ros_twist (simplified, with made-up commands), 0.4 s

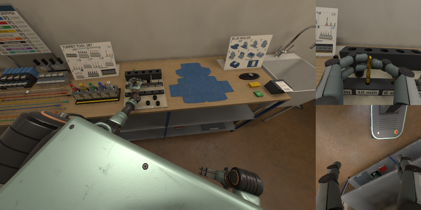R 226 -258 47, 1 0 -100, 1 100 0, 126, tips 0 -75 146, 12 74 147, -12 74 147. L 664 488 102, 87 50 -5, 50 -87 0, 6, tips 0 14 129, 12 -9 131, -12 -10 131. Base. Head 24 57. Camera 116 29 737, 50 23 -84, 41 -91 0

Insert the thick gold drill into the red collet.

right_twist: {linear: {x: 0.000, y: 0.000, z: 0.000}, angular: {x: 0.00, y: 0.00, z: 0.00}}
right_gripper: {position: 0.126}
right_thumb: {thumb_x: 0.000, thumb_y: 0.000, thumb_z: 0.000}
right_index: {index_x: 0.000, index_y: 0.000, index_z: 0.000}
right_middle: {middle_x: 0.000, middle_y: 0.000, middle_z: 0.000}
left_twist: {linear: {x: -0.027, y: 0.009, z: 0.030}, angular: {x: 0.00, y: 0.01, z: -0.02}}
left_gripper: {position: 0.000}
left_thumb: {thumb_x: 0.000, thumb_y: 0.000, thumb_z: 0.000}
left_index: {index_x: 0.000, index_y: 0.000, index_z: 0.000}
left_middle: {middle_x: 0.000, middle_y: 0.000, middle_z: 0.000}
cmd_vel: {linear: {x: 0.000, y: 0.000}, angular: {z: 0.000}}
head: {pan: 0.00, tilt: 0.00}
